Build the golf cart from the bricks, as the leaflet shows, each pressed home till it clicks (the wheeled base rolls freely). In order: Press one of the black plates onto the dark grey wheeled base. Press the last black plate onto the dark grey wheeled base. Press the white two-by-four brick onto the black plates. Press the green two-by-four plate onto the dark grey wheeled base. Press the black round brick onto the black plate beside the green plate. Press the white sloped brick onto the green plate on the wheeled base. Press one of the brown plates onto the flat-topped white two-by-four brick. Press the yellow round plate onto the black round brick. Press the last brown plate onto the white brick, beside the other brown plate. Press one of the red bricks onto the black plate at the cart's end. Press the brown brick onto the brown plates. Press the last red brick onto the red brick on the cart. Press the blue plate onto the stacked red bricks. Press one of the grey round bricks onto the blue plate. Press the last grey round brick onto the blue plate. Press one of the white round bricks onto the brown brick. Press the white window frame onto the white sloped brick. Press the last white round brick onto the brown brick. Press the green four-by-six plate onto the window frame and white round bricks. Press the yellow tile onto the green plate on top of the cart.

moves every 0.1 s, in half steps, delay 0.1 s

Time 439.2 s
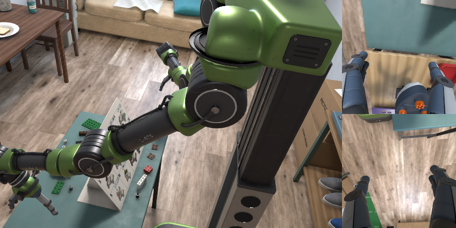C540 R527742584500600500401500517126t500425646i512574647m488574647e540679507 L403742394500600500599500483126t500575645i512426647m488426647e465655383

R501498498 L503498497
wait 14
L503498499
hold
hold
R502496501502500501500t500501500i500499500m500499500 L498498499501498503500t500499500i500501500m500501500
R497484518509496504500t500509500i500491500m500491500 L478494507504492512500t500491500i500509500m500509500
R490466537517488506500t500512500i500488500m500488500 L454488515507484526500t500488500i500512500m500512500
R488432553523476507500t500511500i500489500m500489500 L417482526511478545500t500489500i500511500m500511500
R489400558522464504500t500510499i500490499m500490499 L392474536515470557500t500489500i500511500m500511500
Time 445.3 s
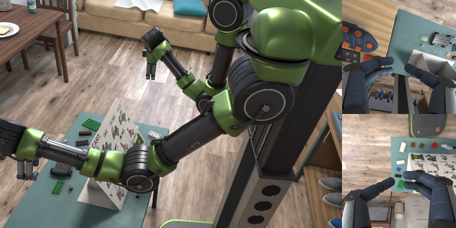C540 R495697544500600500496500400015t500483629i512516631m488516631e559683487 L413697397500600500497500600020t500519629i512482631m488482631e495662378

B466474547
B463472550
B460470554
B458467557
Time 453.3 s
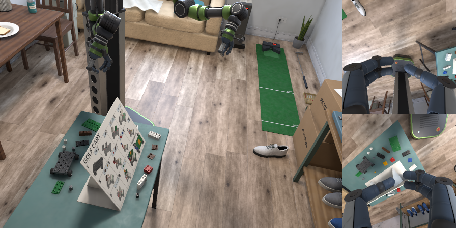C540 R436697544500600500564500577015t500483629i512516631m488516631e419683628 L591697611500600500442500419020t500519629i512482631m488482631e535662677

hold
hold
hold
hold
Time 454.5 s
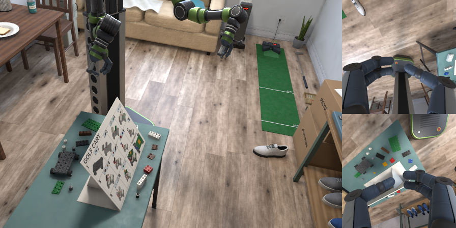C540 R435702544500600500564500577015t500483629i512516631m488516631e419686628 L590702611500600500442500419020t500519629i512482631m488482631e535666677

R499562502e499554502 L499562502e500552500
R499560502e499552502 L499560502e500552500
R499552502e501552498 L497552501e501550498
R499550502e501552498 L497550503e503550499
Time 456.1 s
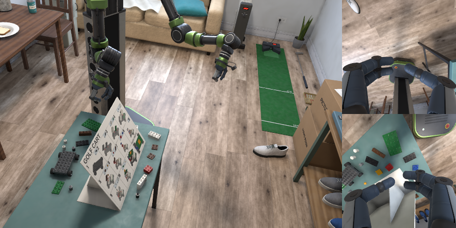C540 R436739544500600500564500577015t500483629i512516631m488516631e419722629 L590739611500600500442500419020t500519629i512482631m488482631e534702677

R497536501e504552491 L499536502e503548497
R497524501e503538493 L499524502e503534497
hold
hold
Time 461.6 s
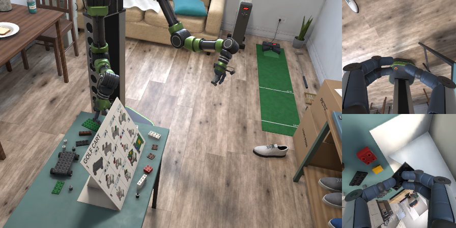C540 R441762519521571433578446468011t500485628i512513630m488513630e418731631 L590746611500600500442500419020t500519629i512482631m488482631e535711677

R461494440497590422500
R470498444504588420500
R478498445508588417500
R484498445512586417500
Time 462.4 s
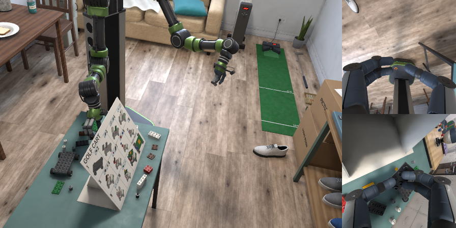C540 R432760499502564423460430441011t500485628i512513630m488513630e420731614 L590746611500600500442500419020t500519629i512482631m488482631e535711677

R488516487551586434500
R480516497556588442500
R475518503561590451500
R466516504563592458500
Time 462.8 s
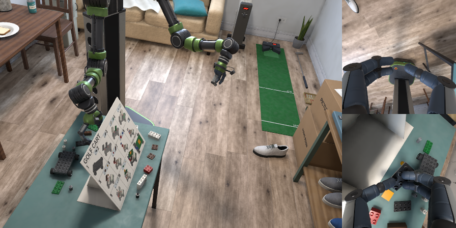C540 R430764495497584446409476467011t500485628i512513630m488513630e419728604 L590746611500600500442500419020t500519629i512482631m488482631e535711677

R458516503563594464500
R444512490557600473500
R430510469548606480500
R418508445535604486500
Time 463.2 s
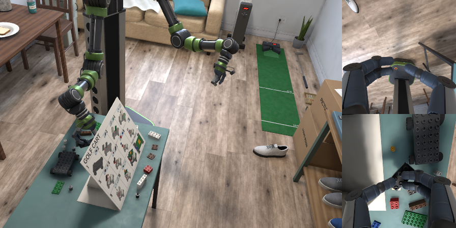C540 R423767495498598482402501518011t500485628i512513630m488513630e416725594 L590746611500600500442500419020t500519629i512482631m488482631e535711677

R409510425519598490500
R419518426508576497500
R441532446500548500500
R466536470
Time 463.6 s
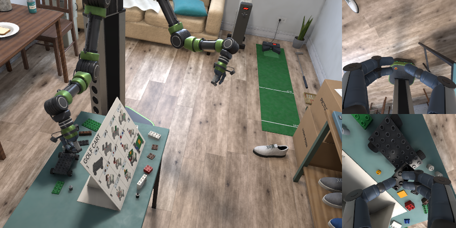C540 R409770485501600500428501569011t500485628i512513630m488513630e411719582 L590746611500600500442500419020t500519629i512482631m488482631e535711677

R485528490
R494516498
R499506502
hold
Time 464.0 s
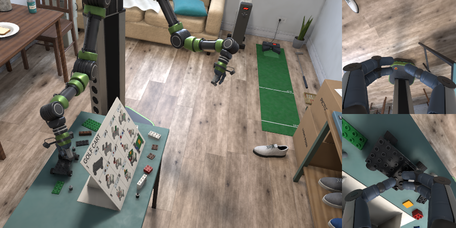C540 R404775480500600499435501576011t500485628i512513630m488513630e410718579 L590746611500600500442500419020t500519629i512482631m488482631e535711677

R501500503
hold
R501500503500502500500
hold
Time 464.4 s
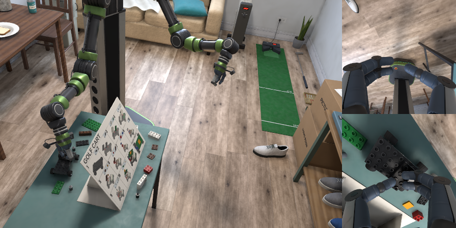C540 R404776480500600499435501576011t500485628i512513630m488513630e410718579 L590746611500600500442500419020t500519629i512482631m488482631e535711677

R499498504
hold
hold
hold
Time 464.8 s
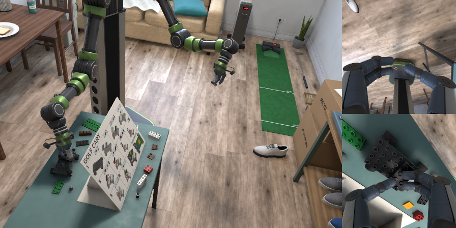C540 R404776481500600499435501576011t500485628i512513630m488513630e410718579 L590746611500600500442500419020t500519629i512482631m488482631e535711677

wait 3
R497496503499498502500
hold
R494496504497498501500
R492496503496498500500
R495498502
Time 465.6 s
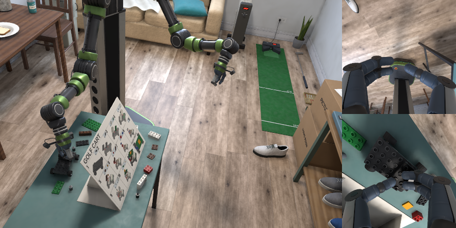C540 R404776481499600499435501576011t500485628i512513630m488513630e410718580 L590746611500600500442500419020t500519629i512482631m488482631e535711677

R497502503
R499504502
R499504502
R499502502
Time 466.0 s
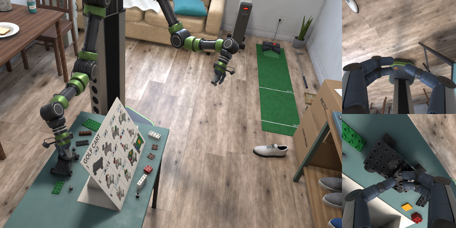C540 R403776481499600497434502575011t500485628i512513630m488513630e410718580 L590746611500600500442500419020t500519629i512482631m488482631e535711677

R499502502
hold
hold
R499500504
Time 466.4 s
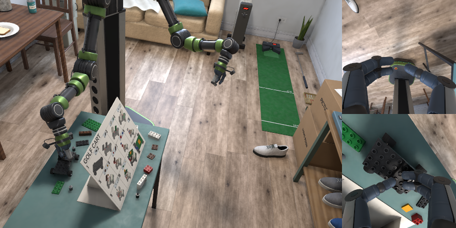C540 R403777481499600497434502575011t500485628i512513630m488513630e409718580 L590746611500600500442500419020t500519629i512482631m488482631e535711677

hold
hold
hold
hold
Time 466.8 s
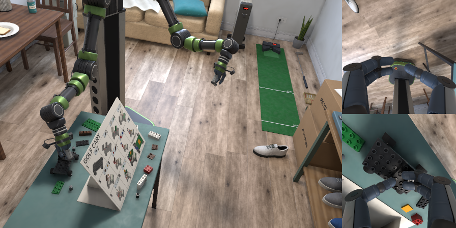C540 R403777481499600497434502575011t500485628i512513630m488513630e409718580 L590746611500600500442500419020t500519629i512482631m488482631e535711677

hold
R500504504t500506497i500494496m500495498
R500512504t500512493i500490494m500490495
R502518507t500518488i500485491m500485492
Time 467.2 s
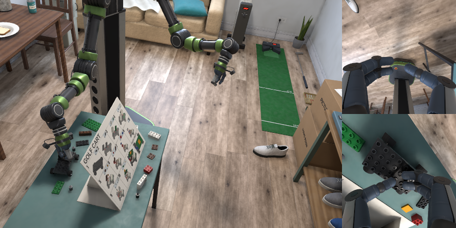C540 R403777481499600497434502575011t500485628i512513630m488513630e409718580 L590746611500600500442500419020t500519629i512482631m488482631e535711677

R501526509
R500530511i500485491
R500532511t500518487i500485492m500485491
R501532509
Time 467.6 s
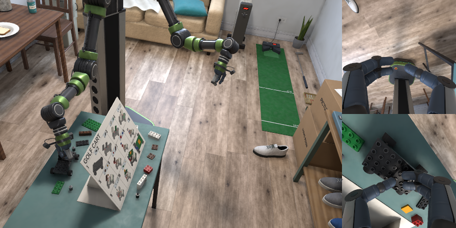C540 R403778481499600496434502575011t500485628i512513630m488513630e410718581 L590746611500600500442500419020t500519629i512482631m488482631e535711677

hold
hold
hold
R501514503t500514491i500489494m500488494
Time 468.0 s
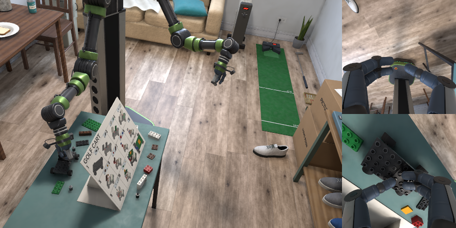C540 R403779481499600496434502575011t500485627i512513629m488513630e410719581 L590746611500600500442500419020t500519629i512482631m488482631e535711677

R500502500t500505497i500496498m500496498
R499496497t500499500i500501500m500501500
R499494497i500501500m500501500
R500492500500500500500i500500501m500500501
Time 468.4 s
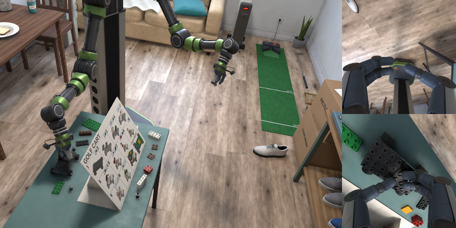C540 R403779481499600497434501575011t500485627i512513629m488513630e410719580 L590746610500600500442500419020t500519629i512482631m488482631e535711677

R500488504i500500501m500499500
R502474511t500501500i500501500m500501500
R506464524500498500500t500500501i500501500m500502500
R520464555500486500500i500502500
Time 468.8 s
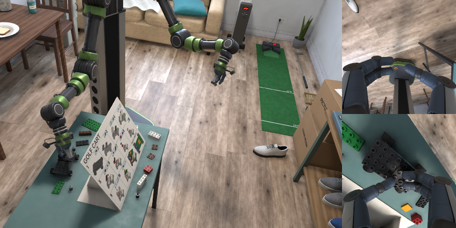C540 R403776482499600497434501575012t500484627i512514630m488513630e410719581 L590746611500600500442500419020t500519629i512482631m488482631e535711677

R535474588503474499500t500499502
R544486615504462500500
R548496627504456500500
R545508624504458500500
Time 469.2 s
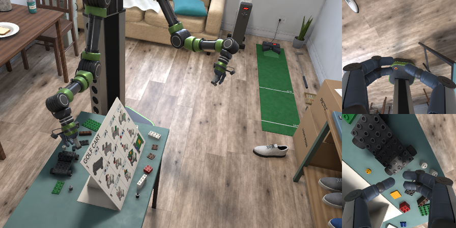C540 R409772496499600498423501564015t500484629i512516630m488515630e412724591 L590746611500600500442500419020t500519629i512482631m488482631e535711677

R537522612505464498500
R524534578505476498500
R513544545
R506536519
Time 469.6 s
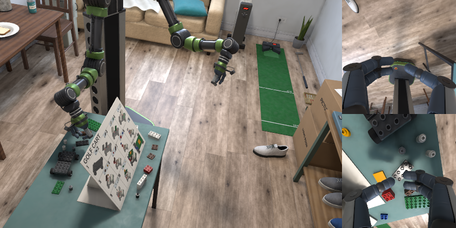C540 R415776513500600500412500548015t500484629i512516630m488515630e415729605 L590746611500600500442500419020t500519629i512482631m488482631e535711677

R503524510
R500510504
hold
hold
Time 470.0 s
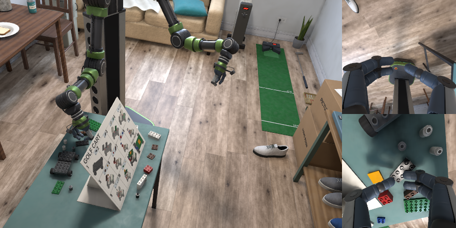C540 R415780514500600501412500547015t500484629i512516630m488515630e416729607 L590746611500600500442500419020t500519629i512482631m488482631e535711677

hold
R495502502
R493504502498498499500
R493510502
R497514503
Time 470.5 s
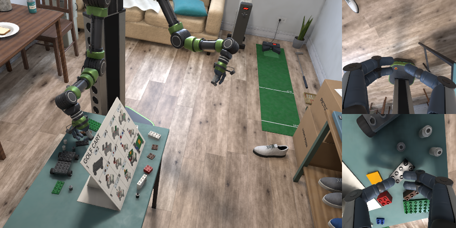C540 R415781514500600500412500547015t500484629i512516630m488515630e416729607 L590746611500600500442500419020t500519629i512482631m488482631e535711677

R499520502
R499520502
R499518502
R499514502
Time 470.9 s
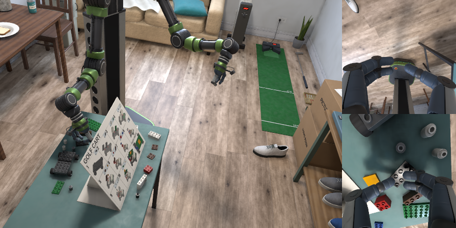C540 R414785514500600500411500547015t500484629i512516630m488515630e415729607 L590746611500600500442500419020t500519629i512482631m488482631e535711677

hold
hold
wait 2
Rt500505500i500496500m500495500
hold
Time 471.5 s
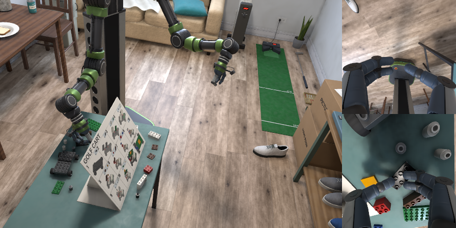C540 R414786514500600500412500547015t500484629i512516630m488515630e415729607 L590746611500600500442500419020t500519629i512482631m488482631e535711677

Rt500505500i500496500
R499500502t500501500i500499500m500499500
Rt500503498i500498498m500498498
Rt500505497i500497498m500496498
Rt500506496i500495497m500495497
hold
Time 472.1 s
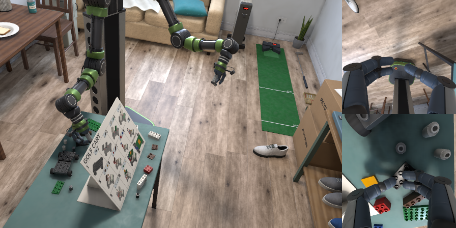C540 R414786514500600500412500547011t500486630i512514631m488514631e415729607 L590746611500600500442500419020t500519629i512482631m488482631e535711677

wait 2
R499476502
R498450495500502500500
R491424467499510502500
R482414433500518500500
R475430396500526500500
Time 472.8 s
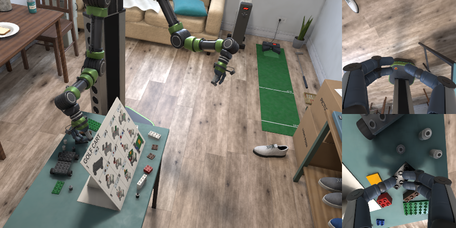C540 R414780513500600500412500548011t500486629i512514631m488514631e415729606 L590746611500600500442500419020t500519629i512482631m488482631e535711677

R468456370500530500500
R465480356500532500500
R463490354500532500500
R463496360498530499500
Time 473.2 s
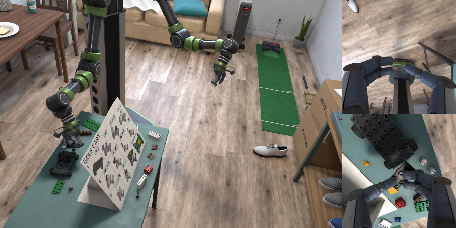C540 R409771493500600501421500562011t500486629i512514631m488514631e412722588 L590746611500600500442500419020t500519629i512482631m488482631e535711677

R467502372497526501500
R474510400497518501500
R482518429497510501500
R491518462
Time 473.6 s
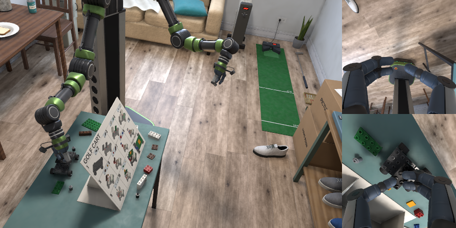C540 R403772470500600501432499573011t500486629i512514631m488514631e408709567 L590746611500600500442500419020t500519629i512482631m488482631e535711677

R497514486
R498508499
hold
hold
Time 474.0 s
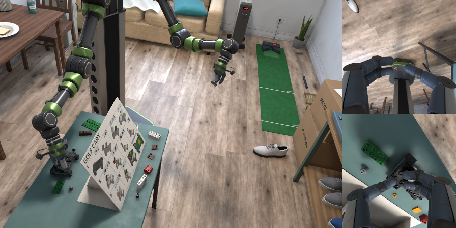C540 R402774465500600501433500574011t500486629i512514631m488514631e406703561 L590746611500600500442500419020t500519629i512482631m488482631e535711677

hold
R501500503
hold
hold
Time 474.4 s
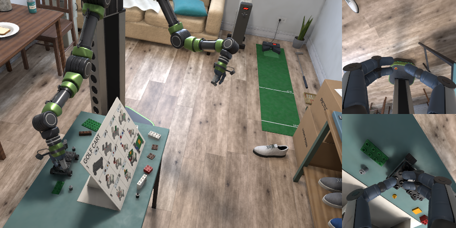C540 R402775465500600500433500574011t500486629i512514631m488514631e406704562 L590746611500600500442500419020t500519629i512482631m488482631e535711677

hold
R499496502498502499500
R497498501
R497502501
R499506502499500497500
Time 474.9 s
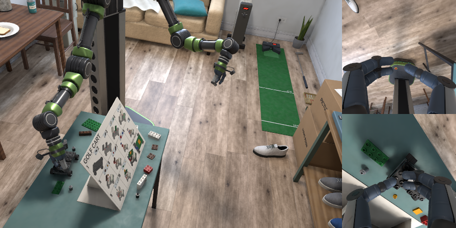C540 R402775464500600500434501575011t500486629i512514631m488514631e406704562 L590746611500600500442500419020t500519629i512482631m488482631e535711677

R499508502
R499506504
R499502504
R500500504
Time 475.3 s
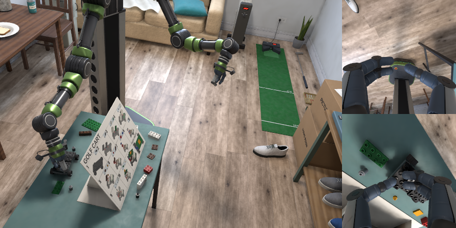C540 R402777464501600499434502575011t500486629i512514631m488514631e406703561 L590746611500600500442500419020t500519629i512482631m488482631e535711677

hold
hold
hold
hold
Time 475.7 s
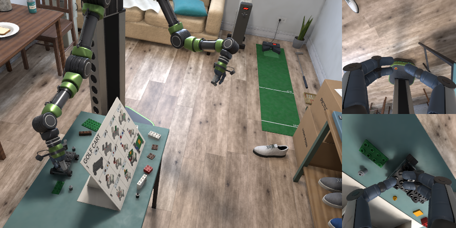C540 R402777464501600499434502575011t500486629i512514631m488514631e406703561 L590746611500600500442500419020t500519629i512482631m488482631e535711677

R500504504t500507496i500494497m500493497
R500512504t500513491i500489494m500489493
R502518507t500519485i500484491m500484490
R500524511
R500528511m500484491
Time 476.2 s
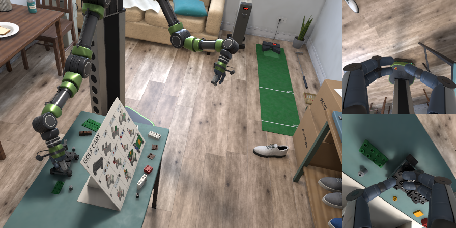C540 R402777465501600499434502575011t500486629i512514630m488514630e406703561 L590746611500600500442500419020t500519629i512482631m488482631e535711677

R500530511
R501530509t500520486
hold
hold
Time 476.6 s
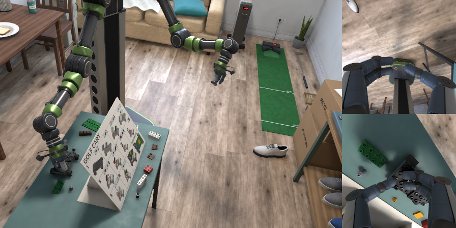C540 R402778465501600498434502575011t500486628i512514630m488514630e406703561 L590746611500600500442500419020t500519629i512482631m488482631e535711677

hold
hold
R502530511497500501500
R501532513493500502500
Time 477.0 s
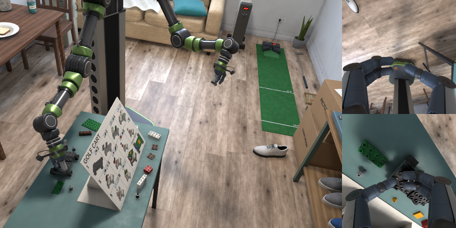C540 R402778465501600498434502575011t500486628i512514630m488514630e406703561 L590746611500600500442500419020t500519629i512482631m488482631e535711677

R501532513494500500500
R501532513
hold
hold
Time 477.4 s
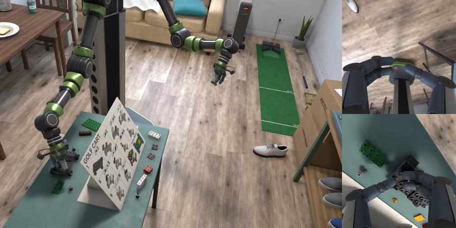C540 R402778465501600493434505575011t500486628i512514630m488514629e407706564 L590746611500600500442500419020t500519629i512482631m488482631e535711677

hold
R500516504t500511494i500492497m500492497
R500502500t500500501i500499500m500499500
R501496498t500499500i500501500m500501500
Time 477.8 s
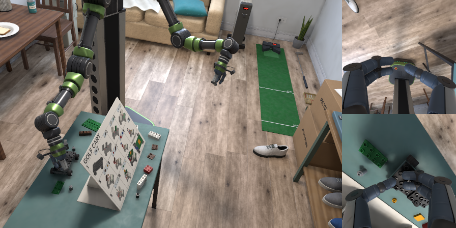C540 R402778465500600493434505575011t500486628i512514630m488514630e407706564 L590746611500600500442500419020t500519629i512482631m488482631e535711677

R501492498
hold
R500488504
R499476504t500499500
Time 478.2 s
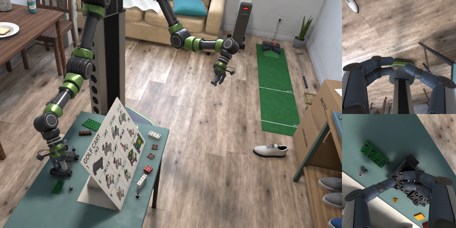C540 R402778464501600495434505575013t500485628i512515630m488514630e407706564 L590746610500600501442501419020t500519629i512482631m488482631e535711677

R499466504t500499501m500501501
R499458502i500501501
R499458502t500499501
R499468502
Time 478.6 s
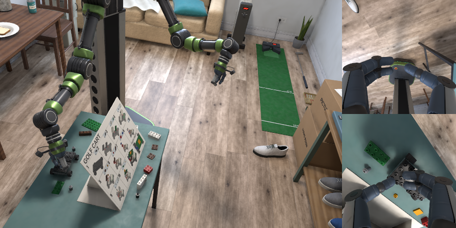C540 R402773465501600494434505575014t500484629i512515630m488515630e407707565 L590746611500600500442500419020t500519629i512482631m488482631e535711677

hold
hold
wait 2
R501470503500498500500t500492500i500508500m500509500
R503438503t500483500i500517500m500517500
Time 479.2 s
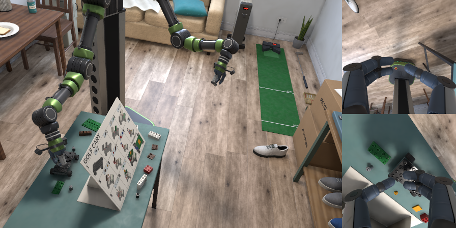C540 R402770465501600495434505575015t500484630i512515630m488515630e407707566 L590746611500600500442500419020t500519629i512482631m488482631e535711677

R502396505500496500500t500476511i500524511m500524511
R502368507500494500500t500479515i500523516m500523516
R502346507500494500500t500487513
R503338508502494501500t500493507
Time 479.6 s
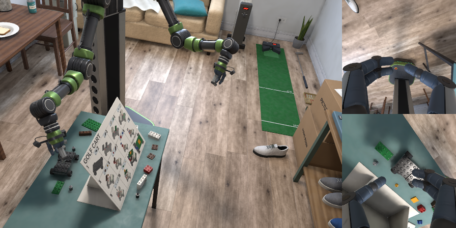C540 R402756465501600494432505573060t500461639i512538640m488538640e407708566 L590746611500600500442500419020t500519629i512482631m488482631e535711677

R507336509502492501500
R514338514502492501500t500498501
R536352529503492499500
R563372547503492499500
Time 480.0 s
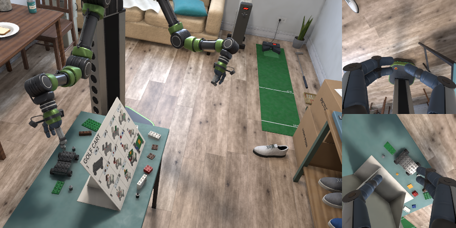C540 R403728466501600494429504570074t500454646i512545647m488545647e406703561 L590746611500600500442500419020t500519629i512482631m488482631e535711677

R595410566502490501500
R618448579502490501500
R632476586500490500500
R638490588498490499500
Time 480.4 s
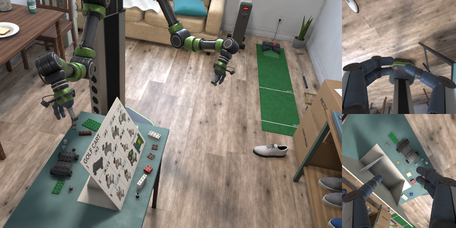C540 R417711475501600495426504567074t500454646i512545647m488545647e412704561 L590746611500600500442500419020t500519629i512482631m488482631e535711677

R638496588498490499500
R638498588498490499500
R638498588498490499500
R637498590499490497500
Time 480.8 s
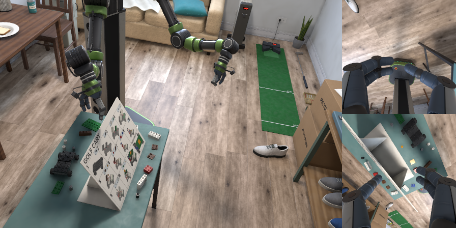C540 R441710490501600493422505562074t500454646i512545647m488545647e423712569 L590746611500600500442500419020t500519629i512482631m488482631e535711677

R637498590501490498500
R634498592501490498500
R634498593503490499500
R634498593503490499500
